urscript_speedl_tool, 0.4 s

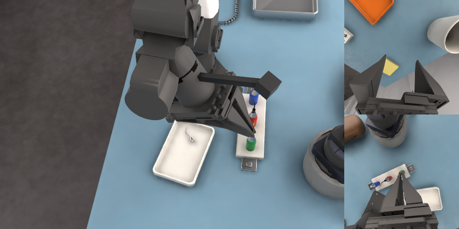R 77 562 336, 46 87 -20, -39 -1 -92, 4. L 27 511 -167, 4 100 0, 52 -2 -85, 75. Camera 1470, -6 83 55, 100 7 0

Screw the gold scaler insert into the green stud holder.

speedl(in_tool([0.000, 0.006, 0.001, 0.53, 0.03, -0.91]), a=5) # right
rq_move(160) # right
speedl(in_tool([0.000, 0.000, 0.000, 0.00, 0.00, 0.00]), a=5) # left
rq_move(0) # left
